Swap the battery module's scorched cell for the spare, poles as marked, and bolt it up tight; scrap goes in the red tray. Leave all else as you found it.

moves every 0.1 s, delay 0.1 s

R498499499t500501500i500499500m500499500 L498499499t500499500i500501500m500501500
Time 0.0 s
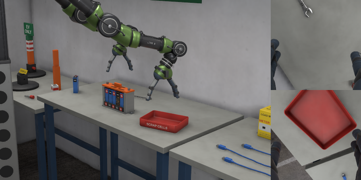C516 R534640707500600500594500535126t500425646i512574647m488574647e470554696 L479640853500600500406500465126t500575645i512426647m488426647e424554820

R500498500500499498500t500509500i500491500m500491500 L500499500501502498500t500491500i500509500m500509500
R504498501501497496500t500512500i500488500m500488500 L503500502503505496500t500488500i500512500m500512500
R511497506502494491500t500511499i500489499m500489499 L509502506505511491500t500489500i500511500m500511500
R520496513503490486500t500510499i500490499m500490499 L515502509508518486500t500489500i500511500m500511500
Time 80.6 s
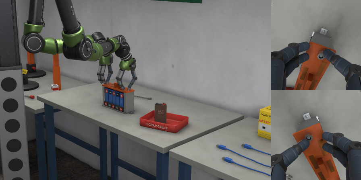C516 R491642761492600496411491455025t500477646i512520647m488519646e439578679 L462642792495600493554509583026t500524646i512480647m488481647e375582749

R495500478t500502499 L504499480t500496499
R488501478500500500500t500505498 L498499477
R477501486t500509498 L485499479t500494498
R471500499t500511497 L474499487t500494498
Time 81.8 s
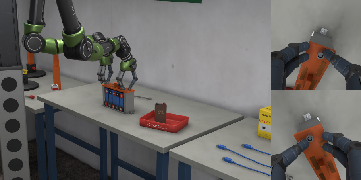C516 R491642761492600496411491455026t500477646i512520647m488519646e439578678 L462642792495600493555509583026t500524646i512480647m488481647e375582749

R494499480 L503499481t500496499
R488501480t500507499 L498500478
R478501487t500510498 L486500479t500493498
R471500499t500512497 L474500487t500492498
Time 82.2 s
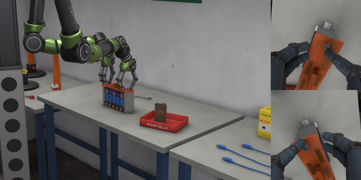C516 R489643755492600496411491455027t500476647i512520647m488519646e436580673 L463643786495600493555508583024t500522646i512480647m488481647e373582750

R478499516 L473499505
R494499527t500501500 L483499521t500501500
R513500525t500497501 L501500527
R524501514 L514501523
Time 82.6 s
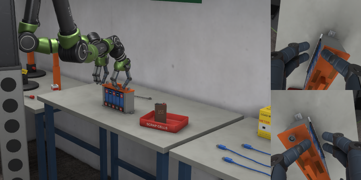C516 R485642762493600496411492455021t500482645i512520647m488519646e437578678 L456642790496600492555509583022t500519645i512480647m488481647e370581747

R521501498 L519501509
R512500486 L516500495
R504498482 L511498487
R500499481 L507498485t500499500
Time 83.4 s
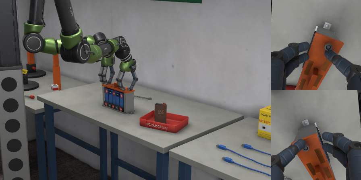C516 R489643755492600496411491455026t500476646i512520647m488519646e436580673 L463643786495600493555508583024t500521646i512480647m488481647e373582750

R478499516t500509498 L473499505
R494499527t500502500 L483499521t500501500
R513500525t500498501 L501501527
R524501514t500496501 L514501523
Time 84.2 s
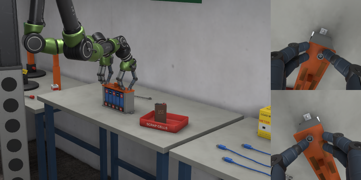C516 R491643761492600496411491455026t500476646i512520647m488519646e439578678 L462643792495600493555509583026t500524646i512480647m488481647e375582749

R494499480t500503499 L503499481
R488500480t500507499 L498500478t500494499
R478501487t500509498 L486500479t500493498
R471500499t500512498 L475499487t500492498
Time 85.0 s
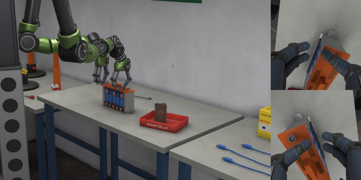C516 R485642762493600496411492455020t500482645i512520647m488519646e437578678 L456643790496600493555509583022t500519645i512480647m488481647e370581747

R521501498 L519501509
R512500487 L516499495
R504498482 L511498487
R500498481 L507498485t500499500
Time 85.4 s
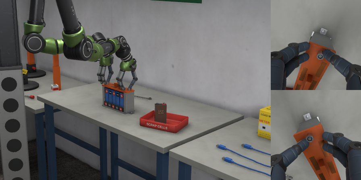C516 R491643761492600496411491455026t500477646i512520647m488519646e439578678 L463643792495600493555509583026t500524646i512480647m488481647e375582749

R494500480t500503499 L503499481
R488501480t500507498 L497500478t500495500
R478501487t500509498 L485500479t500493499
R471500499t500511497 L474499487t500493499
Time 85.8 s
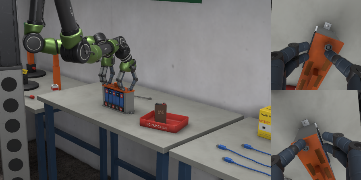C516 R489643755492600496411491455026t500476646i512520647m488519646e436580673 L463643786495600493555508583024t500522646i512480647m488481647e373582750

R478499516t500508498 L474499505t500495499
R493499527t500501500 L482499520t500500499
R503499524t500498501 L492500521t500502500
Rt500497501
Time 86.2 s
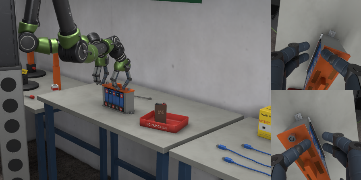C516 R484643762493600496411492455021t500482645i512520647m488519646e437579678 L455643790496600492555509583021t500519645i512480647m488481647e369581747

L501500503
hold
hold
hold
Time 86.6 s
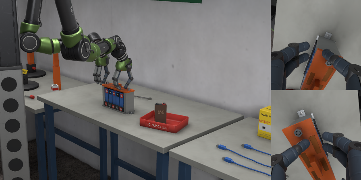C516 R485643763492600496411491455022t500480645i512520647m488519646e437578679 L456643791495600493555509583023t500520645i512480647m488481647e369581747

hold
L499500500
hold
R500500499
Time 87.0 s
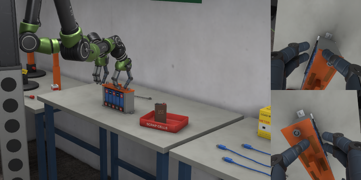C516 R485643763492600496411491455022t500480645i512520647m488519646e437578679 L456643791495600493555509583023t500520645i512480647m488481647e369581747

hold
hold
hold
hold
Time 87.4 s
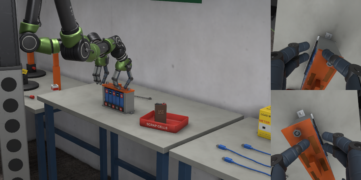C516 R485643762492600496411491455022t500480645i512520647m488519646e437578679 L456643791495600493555509583023t500520645i512480647m488481647e369581746

R510499500 L508499505
R519499500 L516499510
R519499495 L519499505
R512500488 L516499495
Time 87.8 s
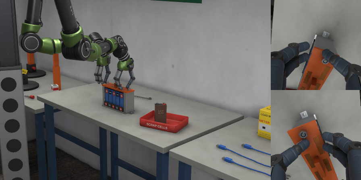C516 R490643762492600496411491455022t500480645i512520647m488519646e439578680 L460643793495600493555509583023t500520645i512480647m488481647e374582748

R505500484 L512499488
R502500481 L509499485
R495500478 L504499480
R488500478t500505499 L498499477t500495499
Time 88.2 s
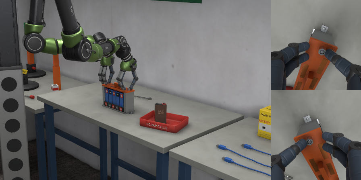C516 R492642758492600497411492455029t500473647i512520647m488519646e438579676 L464643790496600493555508583028t500525647i512480647m488481647e375582750

R477501486t500508498 L485499478t500493498
R471500500t500510498 L474499487t500493498
R479499517t500507498 L473499506t500498499
R495499527t500501500 L483500522t500501501
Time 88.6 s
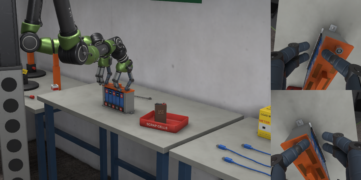C516 R484643756492600496411492455021t500482645i512520647m488519646e435580673 L457643785495600493555508583021t500519645i512480647m488481647e368581748

R514500525t500498500 L501501528t500502501
R524501514t500497501 L514501523
R521500498 L519500508
R512499486 L516499494
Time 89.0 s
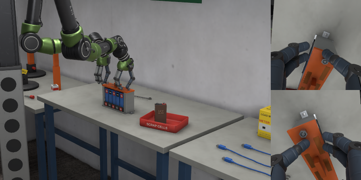C516 R490643763492600496411491455023t500480645i512520647m488519646e439578680 L460643793495600492555509583023t500520646i512480647m488481647e373582748

R504498482 L511498487
R499499482 L508498485
R494500480t500504499 L503499481t500496499
R488501480 L498500477t500494498
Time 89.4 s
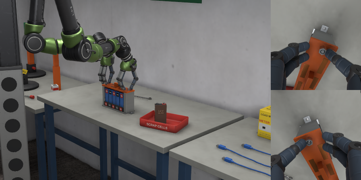C516 R491642758493600497411492455030t500472647i512520647m488519646e438579676 L464643790496600493555508583028t500526647i512480647m488481647e375582750

R478501486t500510498 L485500479t500492498
R471500499t500512497 L474499486t500492498
R478499516t500510497 L474499505t500497499
R493499527t500501499 L483499522t500501500
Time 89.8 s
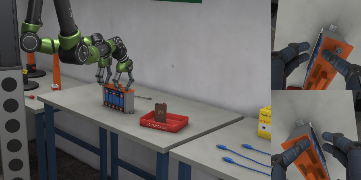C516 R484643756492600496411492455020t500483644i512520647m488519646e435580673 L457643785495600493555508583021t500518645i512480647m488481647e368581748

R503500524t500497501 L500500528
L514500524t500502501
L519500508
L516499494
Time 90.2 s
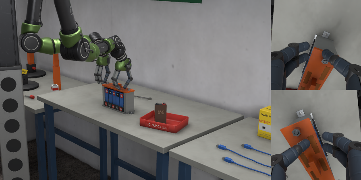C516 R485643763492600496411491455022t500480645i512520647m488519646e437578679 L460643794495600492555509583023t500520645i512480647m488481647e373582748

L511499487
L508499485
L504499481t500495499
L498500478t500493498
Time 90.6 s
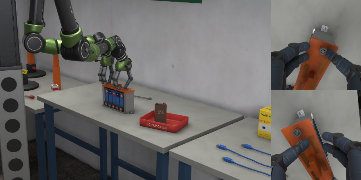C516 R485643763492600496411491455022t500480645i512520647m488519646e437578679 L464643790496600493555508583029t500526647i512480647m488481647e375582750

L486500480t500492498
L474500487t500491498
L474499504
L481499519t500501500
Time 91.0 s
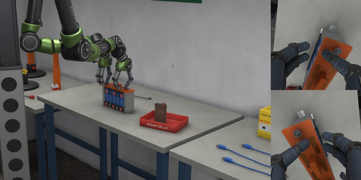C516 R485643762492600496411491455022t500480645i512520647m488519646e437578679 L458643785495600493555509583020t500518645i512480647m488481647e368581748

L491500520
hold
hold
hold
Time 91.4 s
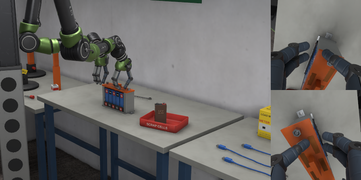C516 R485643763492600496411491455022t500480645i512520647m488519646e437578679 L456643791496600492555509583023t500520645i512480647m488481647e369581746

hold
hold
hold
R499495499 L500495499
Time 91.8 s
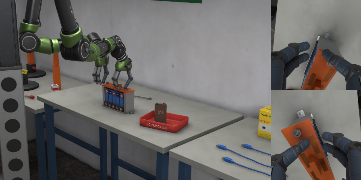C516 R485643762492600496411491455022t500480645i512520647m488519646e437578679 L455643791496600493555509583023t500520645i512480647m488481647e369581746

R500490499 L500489499
R500481499 L500481499
R500475499 L499475499
R499475499 L499476499
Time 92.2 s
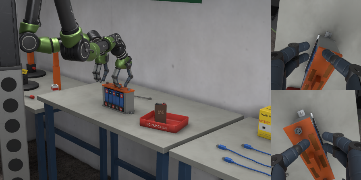C516 R485638763492600496411491455022t500480645i512520647m488519646e437579678 L456638791496600493555509583023t500520645i512480647m488481647e369581746

R499481499 L499481499
R499489499 L499489499
hold
hold
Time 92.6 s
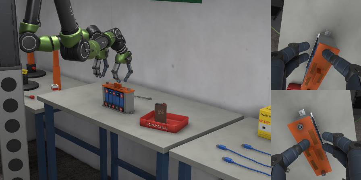C516 R485633762492600496411491455022t500480645i512520647m488519646e437579678 L455633791495600493555509583023t500520645i512480647m488481647e369581746

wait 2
Lt500501500m500499500
Lt500508503i500492502m500492502
Lt500525505i500475504m500475504
Lt500539503i500458502m500458502
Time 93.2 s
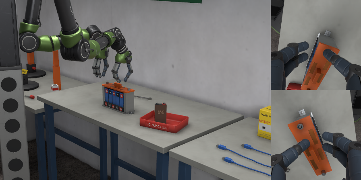C516 R485633762492600496411491455022t500480645i512520647m488519646e437578679 L456633791495600493555509583041t500530648i512471649m488472649e369581746

Lt500544498i500456498m500456498
Li500469495m500468495
Lt500517496i500484496m500484496
hold
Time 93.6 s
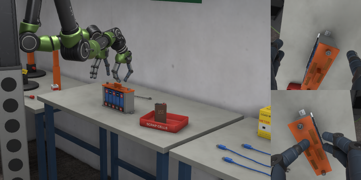C516 R485633763492600496411491455022t500480645i512520647m488519646e437578679 L456633791495600493555509583126t500572647i512428647m488428647e369581746

hold
R498500494500502500500t500496500i500503500m500504500 Lt500497499i500504500m500504500
R496501489500506501500 L500499499t500489500i500512500m500512500
R492502478499512502500i500503500 L504499498
